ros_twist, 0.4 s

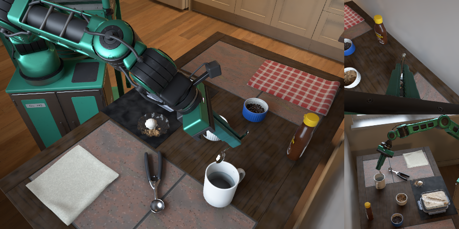R 868 597 995, 5 67 -74, 100 -9 -1, 7. Camera 1277 411 1506, -70 6 -71, 9 100 0

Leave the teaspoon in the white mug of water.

twist: {linear: {x: 0.031, y: 0.014, z: -0.037}, angular: {x: 0.01, y: 0.00, z: -0.08}}
gripper: {position: 0.000}
